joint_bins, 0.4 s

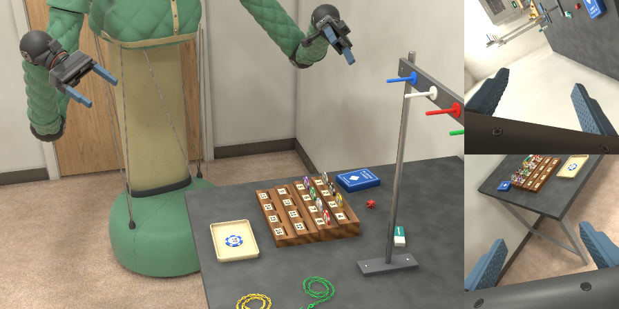R joints 8 19 15 131 -120 86 -6, 657 -305 237, 66 59 -46, 53 -81 -26, 89. L joints 2 38 5 129 38 -45 -123, 722 368 257, 94 -29 -18, 6 66 -75, 77. Torso joints 696. Camera 2045 -497 774, -82 32 -47, 38 92 -4

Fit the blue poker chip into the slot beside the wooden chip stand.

158 125 90 98 82 137 148 185 147 101 123 123 120 96 165 148 129
